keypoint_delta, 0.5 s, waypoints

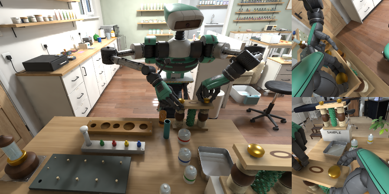R 152 379 572, 70 71 -4, -5 -1 -100, 52, tips 15 13 124, 24 80 125, 6 80 125, -10 43 56, -22 42 51. L 279 358 567, 0 100 -1, 96 0 -27, 20, tips 16 -30 124, 23 -64 125, 6 -65 124, -10 -43 56, -22 -42 51. Base. Camera 530, -1 51 86, 100 2 0

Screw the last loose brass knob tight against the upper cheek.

R500500500498500486500500515t500530494i499485498m500485497r500500500l501499501 L499501500482501500516501505t499477492i499509497m500510496r500500500l501500500 B500500500
